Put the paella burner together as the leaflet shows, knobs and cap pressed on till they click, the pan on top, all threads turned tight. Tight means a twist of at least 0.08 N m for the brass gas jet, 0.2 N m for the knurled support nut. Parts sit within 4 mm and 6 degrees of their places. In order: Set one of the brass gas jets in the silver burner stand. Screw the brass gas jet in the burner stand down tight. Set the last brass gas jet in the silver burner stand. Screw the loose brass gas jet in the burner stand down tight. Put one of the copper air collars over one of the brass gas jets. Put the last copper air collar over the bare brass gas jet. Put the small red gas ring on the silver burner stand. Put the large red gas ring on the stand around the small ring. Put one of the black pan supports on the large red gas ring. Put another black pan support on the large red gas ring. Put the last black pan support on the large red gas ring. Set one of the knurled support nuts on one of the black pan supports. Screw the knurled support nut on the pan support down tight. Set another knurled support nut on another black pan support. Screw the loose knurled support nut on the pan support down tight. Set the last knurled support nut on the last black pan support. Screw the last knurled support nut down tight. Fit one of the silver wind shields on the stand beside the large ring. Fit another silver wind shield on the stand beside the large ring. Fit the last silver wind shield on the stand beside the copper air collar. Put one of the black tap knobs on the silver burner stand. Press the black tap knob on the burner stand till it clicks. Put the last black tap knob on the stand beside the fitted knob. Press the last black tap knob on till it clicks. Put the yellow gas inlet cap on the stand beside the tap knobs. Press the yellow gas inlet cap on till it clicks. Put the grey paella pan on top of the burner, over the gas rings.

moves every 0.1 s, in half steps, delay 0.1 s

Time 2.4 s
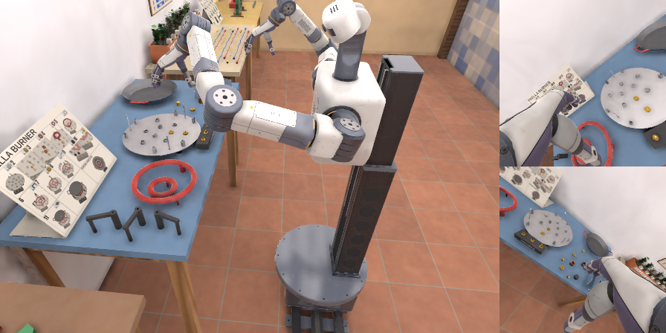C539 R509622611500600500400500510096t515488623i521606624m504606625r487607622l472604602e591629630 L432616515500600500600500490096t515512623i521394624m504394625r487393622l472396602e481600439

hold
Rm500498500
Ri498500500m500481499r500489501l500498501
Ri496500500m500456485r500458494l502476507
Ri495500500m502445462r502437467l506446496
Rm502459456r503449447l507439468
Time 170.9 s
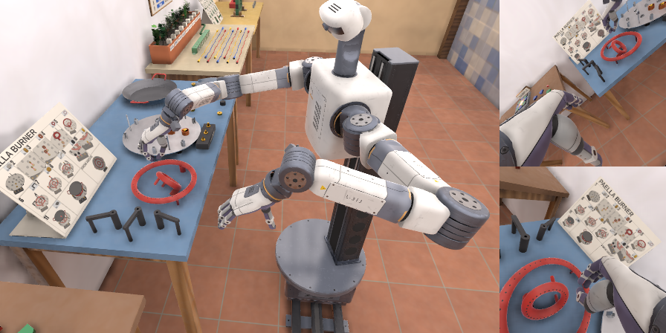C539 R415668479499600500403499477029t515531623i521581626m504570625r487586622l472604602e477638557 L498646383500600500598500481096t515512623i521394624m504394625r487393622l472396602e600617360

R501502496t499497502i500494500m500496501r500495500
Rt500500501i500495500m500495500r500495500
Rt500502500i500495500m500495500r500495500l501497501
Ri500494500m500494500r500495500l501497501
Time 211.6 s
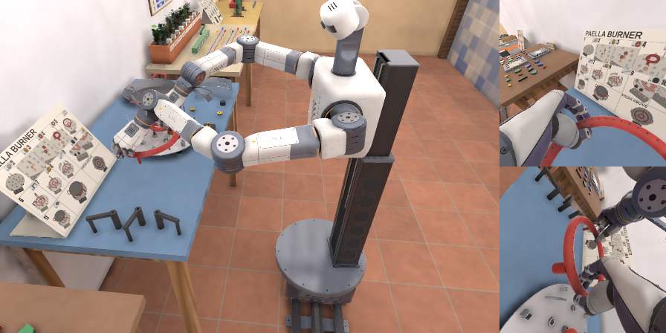C539 R420660533466591525441500419015t515531624i524561626m506561625r490543556l478542551e503613603 L387660489466591525559500581013t515468624i524441625m507441625r490457556l478458551e480631442

B500500420
B500500420
B500500421
B500500423
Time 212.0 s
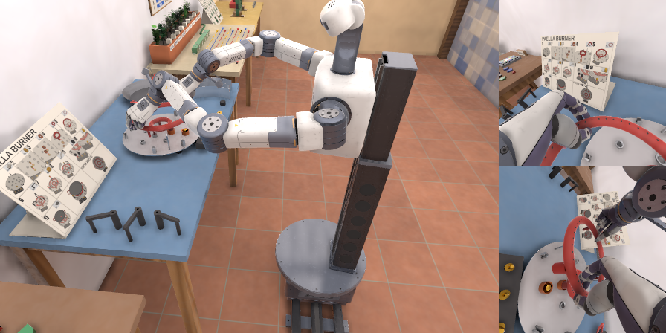C539 R430660567472591531426500433015t515531624i524561626m506561625r490543556l478542551e529613620 L389660530472591531574500567013t515468624i524441625m507441625r490457556l478458551e469631468

B500500428
B500500435
B500500444
B500500454
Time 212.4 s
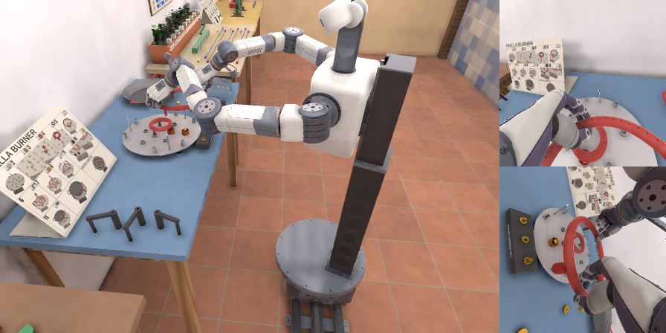C539 R449660600479591537413500451015t515531624i524561626m506561625r490543556l478542551e554613629 L401660573479591537587500549013t515468624i524441625m507441625r490457556l478458551e465631492

B500500464
Lt505471488 B500500476
B500500488
hold
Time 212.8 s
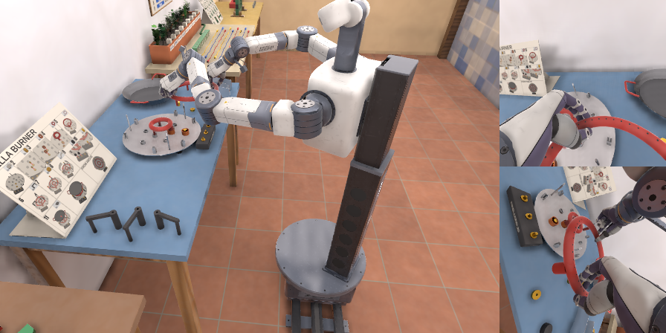C539 R457660611482591538409500458015t515531624i524561626m506561625r490543556l478542551e564613631 L407660588482591538591500542013t515468624i524441625m507441625r490457556l478458551e465631501

hold
hold
hold
hold
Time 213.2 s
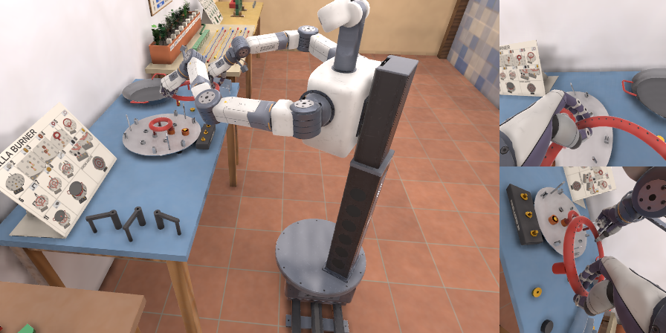C539 R457660610482591539409500458015t515531624i524561626m506561625r490543556l478542551e564613631 L407660587482591538591500542013t515468624i524441625m507441625r490457556l478458551e465631501

R486498482 L485498481
R467500460502500501500 L467500460502500501500
R454502442504500501500 L454502442503500502500
R448504436 L447504437504500501500
